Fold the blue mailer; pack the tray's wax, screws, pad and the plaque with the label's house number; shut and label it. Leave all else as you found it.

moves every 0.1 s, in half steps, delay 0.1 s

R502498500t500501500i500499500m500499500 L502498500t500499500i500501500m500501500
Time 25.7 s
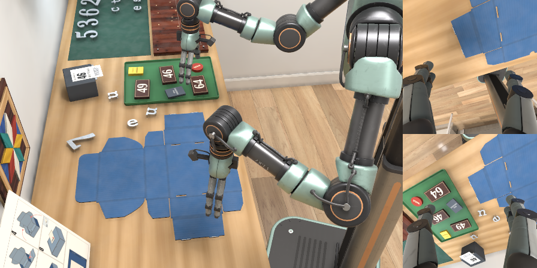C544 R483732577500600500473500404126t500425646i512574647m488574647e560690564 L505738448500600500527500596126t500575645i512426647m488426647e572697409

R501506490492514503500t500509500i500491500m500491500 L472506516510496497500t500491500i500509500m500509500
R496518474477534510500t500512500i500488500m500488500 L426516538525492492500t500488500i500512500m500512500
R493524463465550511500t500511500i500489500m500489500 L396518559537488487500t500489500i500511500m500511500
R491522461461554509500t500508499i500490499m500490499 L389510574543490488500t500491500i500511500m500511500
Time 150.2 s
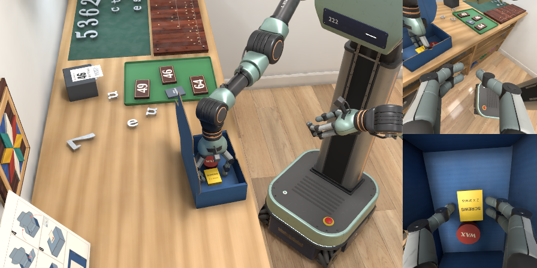C544 R501777497503599484403500477058t500462645i512536647m488539646e543707572 L578733509440557556562489578021t500520645i512481647m488481646e663743521

R501482504
R503462503
R508430503500500500500m500496500
R514410506m500492500
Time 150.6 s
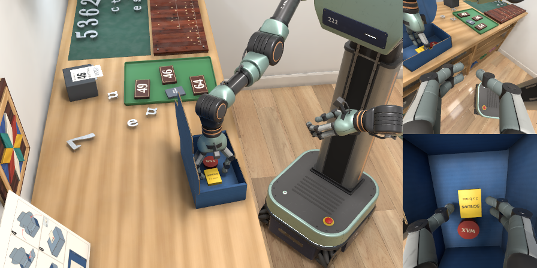C544 R502771497504599485403500477062t500462645i512537647m488546647e544710573 L577733509440557556562489578021t500520645i512481647m488481646e663743521

R517400506
R514412517t500492500i500508500m500502500
R506442550t500486500i500514500m500511500
R501470582
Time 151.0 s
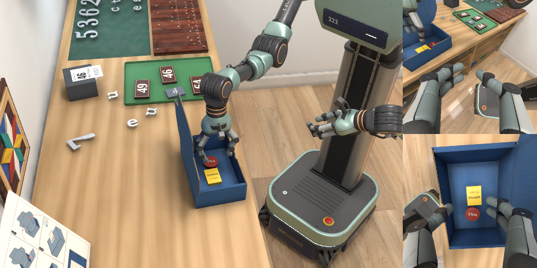C544 R504754499503599484403500477064t500459645i512540647m488541647e547711572 L578733509440557556562489578021t500520645i512481647m488481646e663743521

R493488609496500498500
R487494620489498497500
R482500627482496501500
R482502627480496508500i500501500
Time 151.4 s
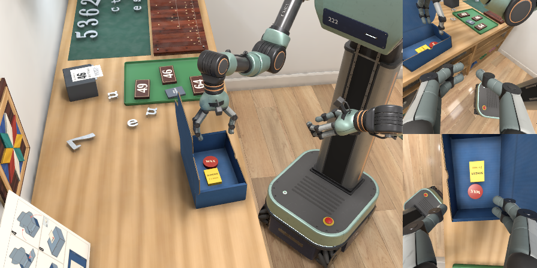C544 R502752521504598479403499477085t500448645i512550647m488550647e548726585 L578733509440557556562489578021t500520645i512481647m488481646e663743521

R477502624487496510500
R467498619494494506500
R454498615502494496500
R447500613505494487500
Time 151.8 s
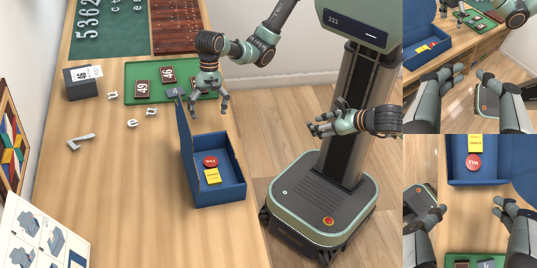C544 R495752548501596471404493473085t500448645i512551647m488550647e539736617 L578733509440557556562489578021t500520645i512481647m488481646e663743521

R443502609512494489500
R443506609516494496500
R445510610520494503500
R446512609521494505500
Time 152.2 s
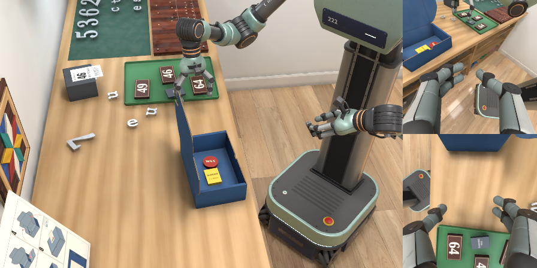C544 R484753568506598479405499469085t500448645i512551647m488550647e529731633 L577733509440557556562489578021t500520645i512481647m488481646e663743521

R446514609515496505500
R446514609507496502500
R446514609503494500500
R446512609501494501500
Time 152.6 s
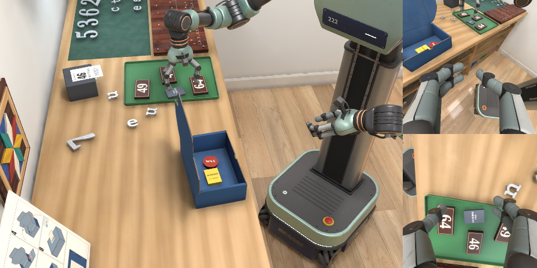C544 R471757593505599488406500465085t500448645i512551647m488550647e521719656 L577733509440557556562489578021t500520645i512481647m488481646e663743521

R463516577
R483524538
R500524506
R503516497
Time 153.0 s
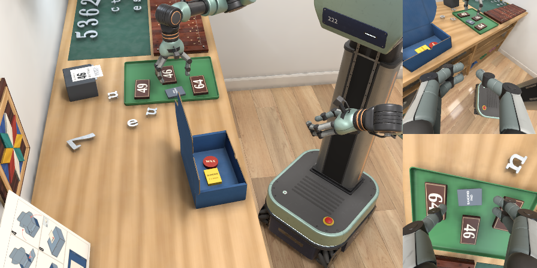C544 R466761603504599488407500464085t500448645i512551647m488551647e521714664 L577733509440557556562489578021t500520645i512481647m488481646e663743521

R504508499
hold
hold
hold
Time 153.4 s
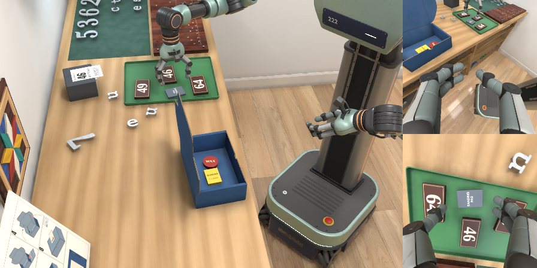C544 R466763603504599488407500464085t500448645i512551647m488551647e521715664 L577733509440557556562489578021t500520645i512481647m488481646e663743521

R501522501
R501546501500502500500
R504562502
R504558502500502500500
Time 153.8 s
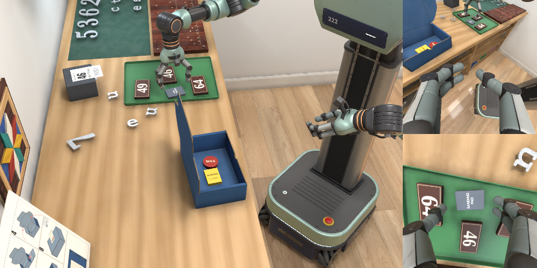C544 R466769603504599488406500465085t500448645i512551647m488551647e523717663 L577733509440557556562489578021t500520645i512481647m488481646e663743521

R504544502
R501526501t500505500i500496500m500496500
R501510501t500506500i500495500
Rm500495500
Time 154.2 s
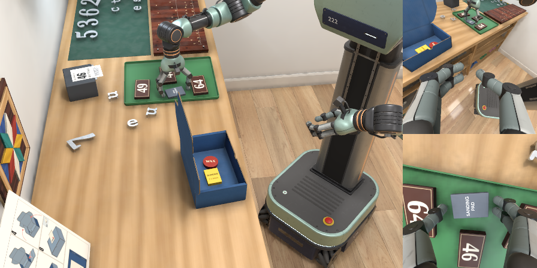C544 R466777603504599488406500465082t500450645i512549647m488550647e525721660 L577733509440557556562489578021t500520645i512481647m488481646e663743521

Ri500495500m500495500
Ri500495500
Rt500501500i500495500m500495500
Rt500502500i500495500m500494500
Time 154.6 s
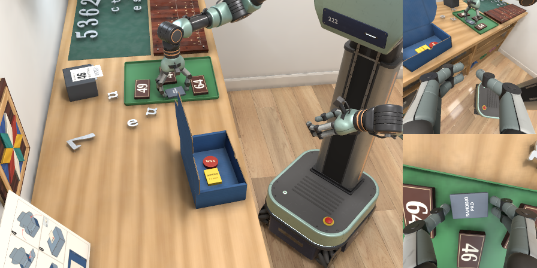C544 R465777603504599488406499465074t500454645i512543647m488548646e525721661 L578733509440557556562489578021t500520645i512481647m488481646e663743521

Rt500503500i500495500
Rt500504500i500495500m500494500
R504500502t500505500i500499500
Rt500499500m500494501
Rt500499500m500494501
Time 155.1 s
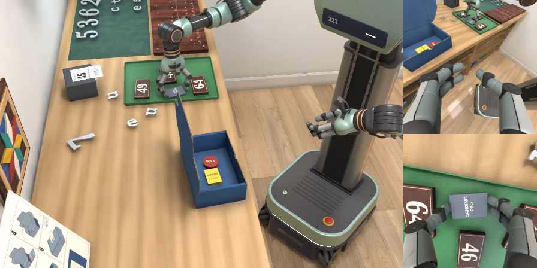C544 R466777603504599488406499465069t500456645i512540647m488545646e525721661 L578733509440557556562489578021t500520645i512481647m488481646e663743521

Ri500499500
hold
Rm500495500
hold
Rm500495500
Rt500503500i500498500m500498500
Rt500507500i500495500m500496500
Rt500510499i500493499m500493500
R504498502i500492499m500492500
R504490502t500509499i500490499m500491500
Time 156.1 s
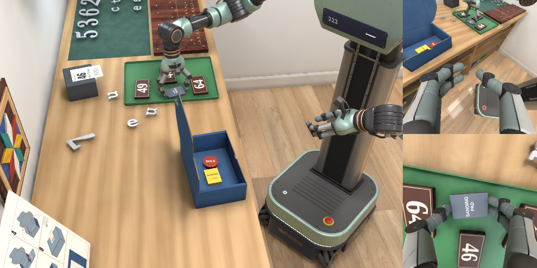C544 R466777603504599488406499465066t500458645i512540647m488542646e525721661 L578733509440557556562489578021t500520645i512481647m488481646e663743521

R504472502
R501432501
R501404501
R503424500t500510499
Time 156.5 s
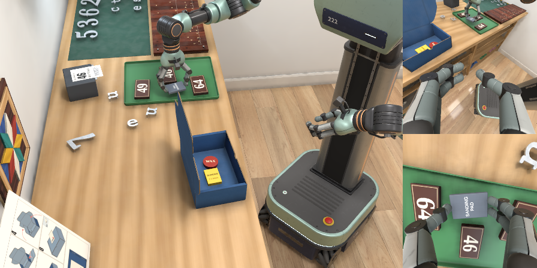C544 R466769604504599488406500465065t500458645i512539647m488540647e524718662 L577733509440557556562489578021t500520645i512481647m488481646e663743521

R503468500
hold
hold
R503498500
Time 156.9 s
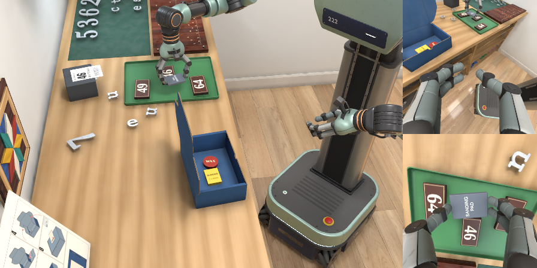C544 R466762604504599488406500465065t500458645i512539647m488540647e521714664 L577733509440557556562489578021t500520645i512481647m488481646e663743521

hold
R516492476
R537482432500504500500
R552474395
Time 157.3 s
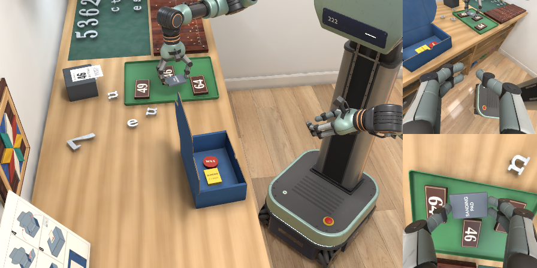C544 R467761601504599488406500465065t500458645i512539647m488540647e521715663 L577733509440557556562489578021t500520645i512481647m488481646e663743521

R558470381501506501500
R560470380496506504500
R560470386486506508500
R560472388480504508500
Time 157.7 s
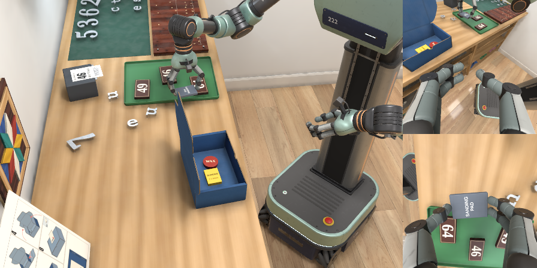C544 R479756577502599486405498470065t500458645i512539647m488540647e525727643 L577733509440557556562489578021t500520645i512481647m488481646e663743521

R561476387479504504500
R561482384482506504500
R561492387488506508500
R555496384496506507500
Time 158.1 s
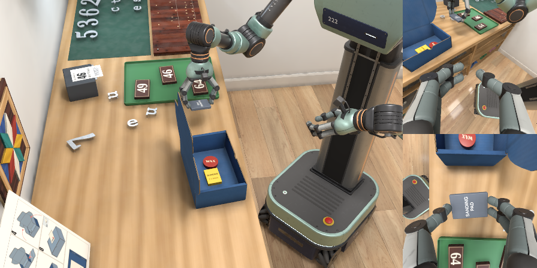C544 R491752553497596473404490474065t500458645i512539647m488540647e535735624 L578733509440557556562489578021t500520645i512481647m488481646e663743521

R546500380499504496500
R530500381507504487500
R519502389520502486500
R513500400527502491500
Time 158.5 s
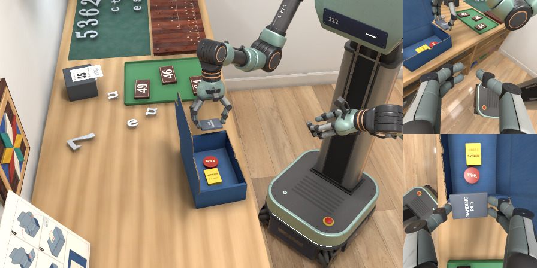C544 R499752529500597476403495477065t500458645i512539647m488540647e547734598 L578733509440557556562489578021t500520645i512481647m488481646e663743521

R511502398521500496500
R509506393
R499522415
R484544454
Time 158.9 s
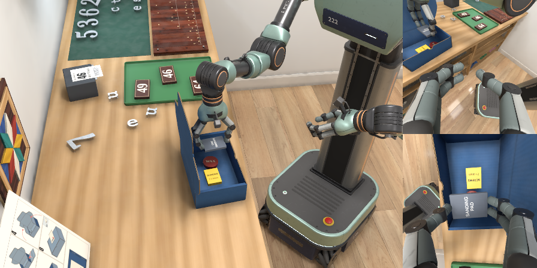C544 R501754505503599489403500476065t500458645i512539647m488540647e546714575 L578733509440557556562489578021t500520645i512481647m488481646e663743521

R479560490
R487560504
R496558507
R501556504
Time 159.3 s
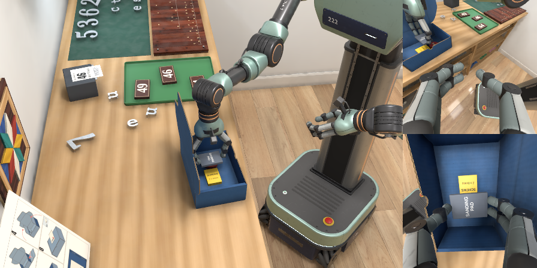C544 R499765504503599489403500476065t500458645i512539647m488540647e544712575 L578733509440557556562489578021t500520645i512481647m488481646e663743521

R503548503
R501532501
R500514503
hold
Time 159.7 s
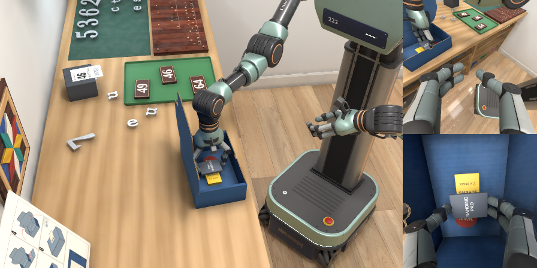C544 R498774504503599488403500477065t500458645i512539647m488540647e544713575 L578733509440557556562489578021t500520645i512481647m488481646e663743521

hold
hold
hold
R500500506
hold
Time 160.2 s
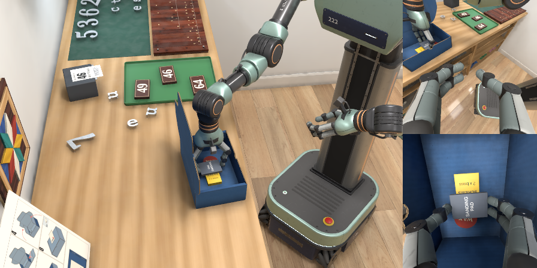C544 R498774504503599488403500477065t500458645i512539647m488540647e544713575 L578733509440557556562489578021t500520645i512481647m488481646e663743521

hold
R500500503
hold
Rt500509499
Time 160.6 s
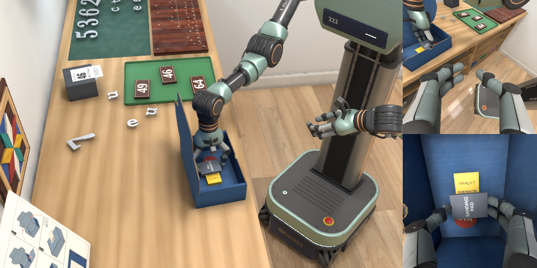C544 R498774504503599488403500477065t500458645i512539647m488540647e543713576 L578733509440557556562489578021t500520645i512481647m488481646e663743521

Rt500504500i500496500m500497500
Rt500499500i500501500m500501500
Rt500498500i500502500m500502500
Rt500497500i500503500m500503500
Rt500497500i500504500m500504500
Rt500494500i500507500m500506500
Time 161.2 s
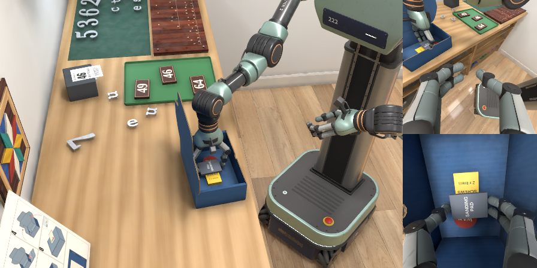C544 R498775504503599488403500477070t500455645i512542647m488543647e543713576 L578733509440557556562489578021t500520645i512481647m488481646e663743521

Rt500496500
hold
hold
hold
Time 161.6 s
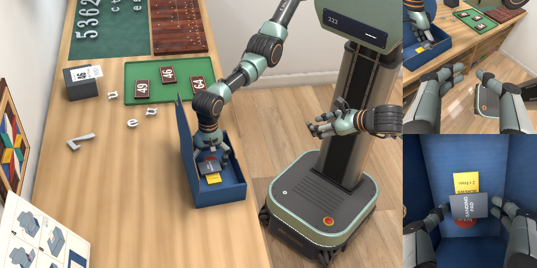C544 R498775504503599488403500477080t500451645i512548647m488548647e543713576 L578733509440557556562489578021t500520645i512481647m488481646e663743521

R503488503
R503474503
R506452503
R510432505
R514420506
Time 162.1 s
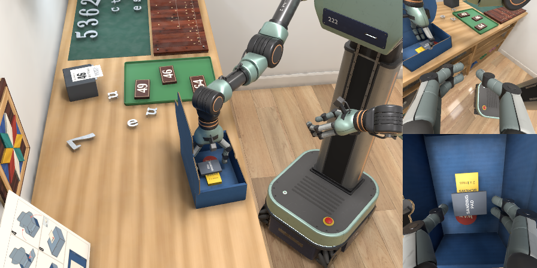C544 R499770504503599488403500477080t500451645i512548647m488548647e544714576 L578733509440557556562489578021t500520645i512481647m488481646e663743521

R514418506t500503500i500499500m500499500
R509432533t500504500m500498500
R504458574t500507500i500496500m500496500
R499482606497500500500t500501500i500499500m500499500
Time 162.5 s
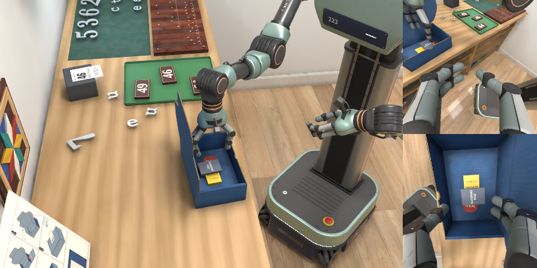C544 R501754506502599488403499477078t500452645i512548647m488547647e546715576 L578733509440557556562489578021t500520645i512481647m488481646e663743521

R491492613484500504500t500504500i500496500m500497500
R489498607474500505500t500498500i500499500m500499500
R484502611479500509500
R478500620488502514500
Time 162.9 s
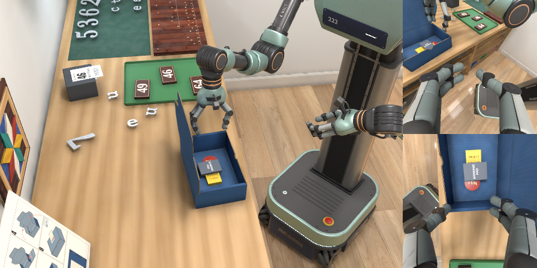C544 R499752530500597476403494477072t500456645i512545647m488545647e547734599 L578733509440557556562489578021t500520645i512481647m488481646e663743521

R466498624498502513500
R451498620504502507500
R443502620506502497500
R442504621507502487500
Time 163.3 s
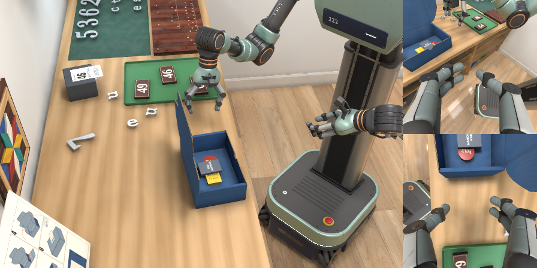C544 R492752551492596474403486478073t500454645i512545647m488545647e541738618 L578733509440557556562489578021t500520645i512481647m488481646e663743521

R446506620513500485500
R447508622520500484500
R451508620524502491500
R451508620526502498500
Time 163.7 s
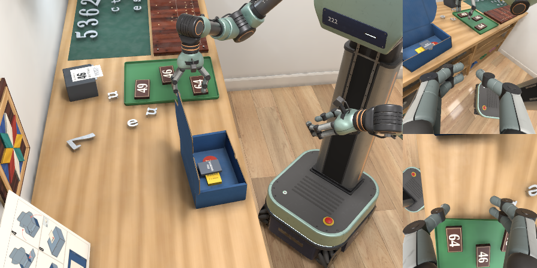C544 R480754576501598482402497478074t500454645i512545647m488545647e526728642 L577733509440557556562489578021t500520645i512481647m488481646e663743521

R453508622521502502500
R454508620
R453508622506500503500
R451508623506500503500
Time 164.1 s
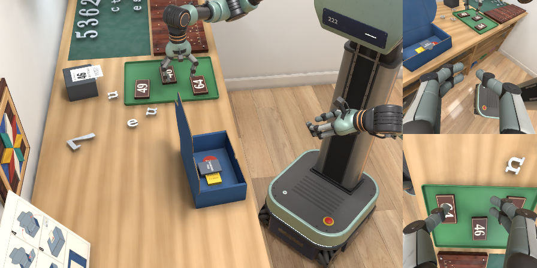C544 R470756600501600496402500480074t500454645i512545647m488545647e521716661 L577733509440557556562489578021t500520645i512481647m488481646e663743521

R453508619511502497500
R451508620520502492500
R464514590519500491500
R486522541
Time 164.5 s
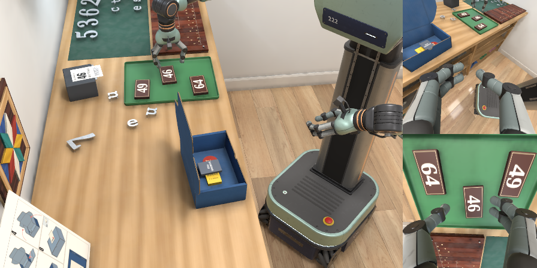C544 R459758626503600504402504480074t500454645i512545647m488545647e519702674 L578733509440557556562489578021t500520645i512481647m488481646e663743521

R500524508
R503516500
R504508499
hold
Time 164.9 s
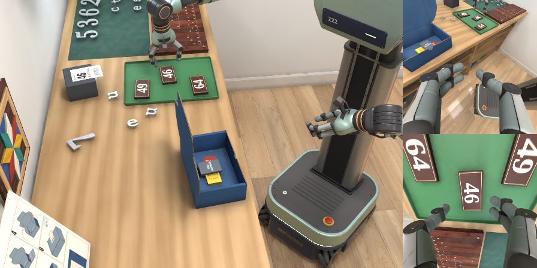C544 R457763631506600508402507480074t500454645i512545647m488545647e519705672 L577733509440557556562489578021t500520645i512481647m488481646e663743521

hold
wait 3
R504494499
hold
R504496499
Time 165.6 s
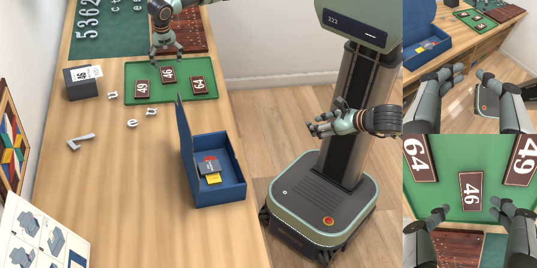C544 R457763631505600508402507480074t500454645i512545647m488545647e519705672 L577733509440557556562489578021t500520645i512481647m488481646e663743521

hold
hold
R504522502493502504500
R504548502487502510500
R504562504487500510500
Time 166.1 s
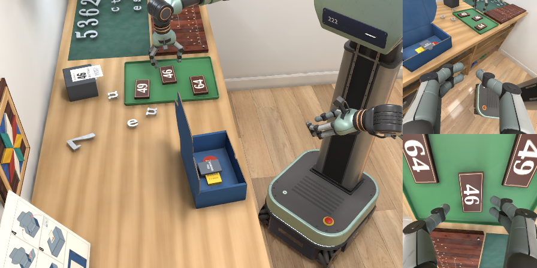C544 R457765631505600507402506480074t500454645i512545647m488545647e520705673 L577733509440557556562489578021t500520645i512481647m488481646e663743521

R503558503491500505500
R503542500
R503526497499500501500t500504500i500496500m500496500
Rt500505500i500495500m500495500
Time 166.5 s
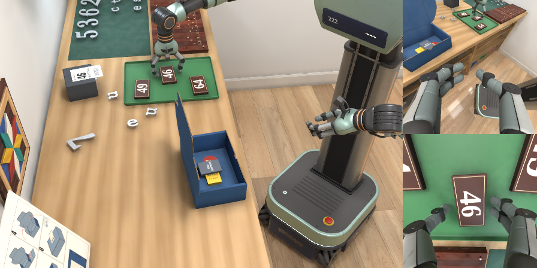C544 R457776631501600500402501481074t500454645i512545647m488545647e523707674 L577733509440557556562489578021t500520645i512481647m488481646e663743521

R503502500t500505500i500495500m500495500
Rt500505500i500495500m500495500
Rt500505500i500495500m500495500
Rt500505500i500495500m500495500
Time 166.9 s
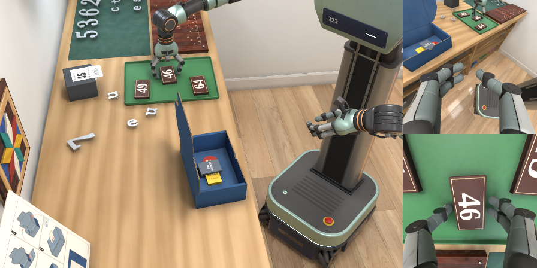C544 R457778631499600500402499481065t500459645i512542646m488541646e523708674 L578733509440557556562489578021t500520645i512481647m488481646e663743521

Rt500505500i500495500m500495500
Rt500505500i500495500m500495500
Rt500505500i500495500m500495500
Rt500501500i500495500m500495500
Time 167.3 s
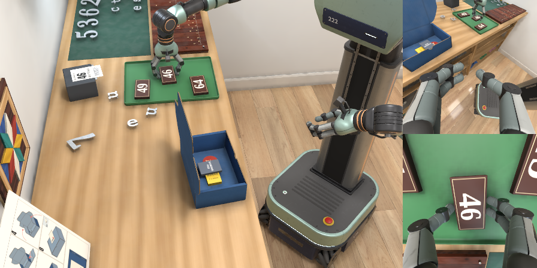C544 R457778631500600500402500481056t500464645i512537646m488536646e523708674 L578733509440557556562489578021t500520645i512481647m488481646e663743521

Ri500499500m500499500
Rt500504499i500497500m500497500
Rt500508499i500495500m500495500
Rt500510498i500494499m500494499
R506498503i500493499m500493499
R506490503i500492499m500492499
R504472502
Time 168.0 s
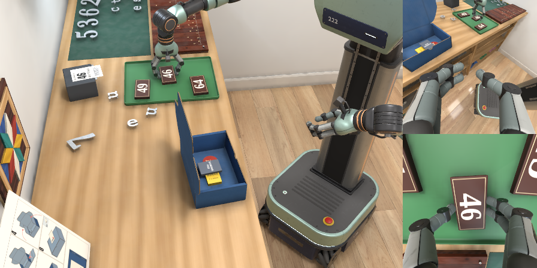C544 R457778631500600500402500481054t500466645i512536646m488537646e523708674 L577733509440557556562489578021t500520645i512481647m488481646e663743521

R500432500502500493500
R500402500503500486500
R501422499
R503464500
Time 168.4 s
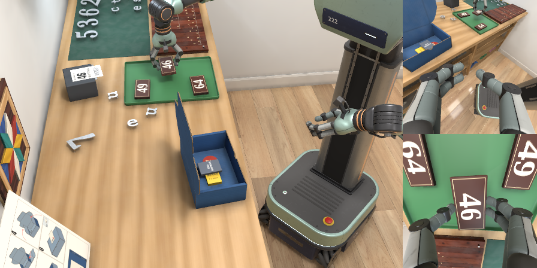C544 R457764631506600501402506481054t500465645i512536646m488536646e520703675 L577733509440557556562489578021t500520645i512481647m488481646e663743521

hold
R503498503
hold
hold
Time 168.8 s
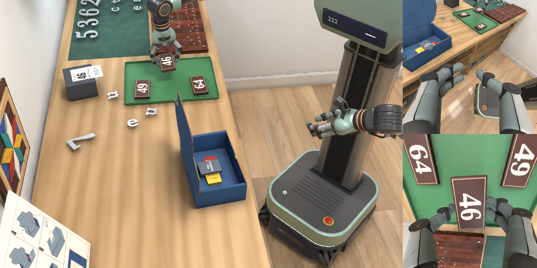C544 R457763631506600501402506481054t500465645i512536646m488536646e519701675 L577733509440557556562489578021t500520645i512481647m488481646e663743521

R524490453
R544484404499498501500
R553480376
R554478374499498501500
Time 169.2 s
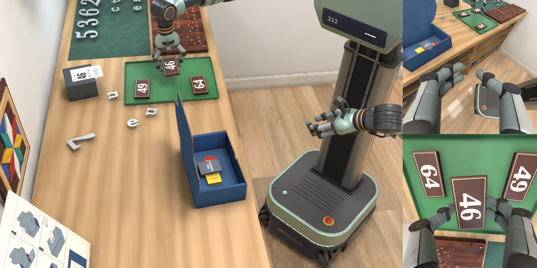C544 R462761619506600501402506480054t500465645i512536646m488536646e520706671 L577733509440557556562489578021t500520645i512481647m488481646e663743521

R553478378492500500500
R554478380484500501500
R553480384479498506500
R555480384477498514500
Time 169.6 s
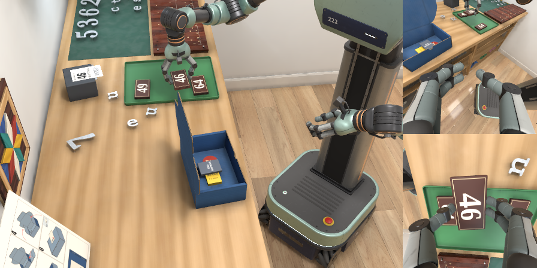C544 R474757590504600492402502479054t500465645i512536646m488536646e523722652 L577733509440557556562489578021t500520645i512481647m488481646e663743521

R555480384481500518500
R556480378487500518500
R554482377487500512500
R554486383486498505500
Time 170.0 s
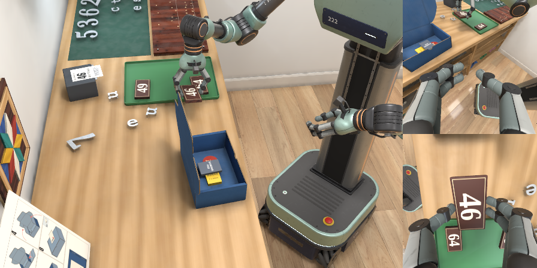C544 R484753569494598482403490479054t500465645i512536646m488536646e530731638 L578733509440557556562489578021t500520645i512481647m488481646e663743521

R560490383486498508500
R560496386491500514500
R553498378504500507500
R540498377516500496500
